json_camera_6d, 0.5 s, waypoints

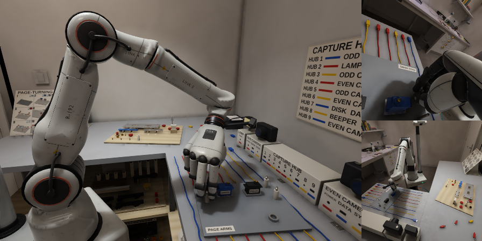R 81 207 510, -8 99 15, -40 10 -91, 0, tips 20 58 175, 34 75 178, 8 80 178, -14 61 79, -31 60 72. Base. Camera 380, 0 -96 -27
{"arm": {"position": [0.081, 0.207, 0.510], "rotation": [0.913, 0.134, -0.386, -0.400, 0.101, -0.911], "gripper": 0.000, "thumb": [0.020, 0.058, 0.175], "index": [0.034, 0.075, 0.178], "middle": [0.008, 0.080, 0.178], "ring": [-0.014, 0.061, 0.079], "little": [-0.031, 0.060, 0.072]}, "base": [0.000, 0.000, 0.000]}

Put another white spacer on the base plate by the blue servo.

{"arm": {"position": [0.082, 0.209, 0.511], "rotation": [0.914, 0.133, -0.384, -0.399, 0.105, -0.911], "gripper": 0.000, "thumb": [0.020, 0.060, 0.174], "index": [0.034, 0.074, 0.177], "middle": [0.008, 0.078, 0.177], "ring": [-0.014, 0.062, 0.079], "little": [-0.031, 0.059, 0.072]}, "base": [0.000, 0.000, 0.000]}
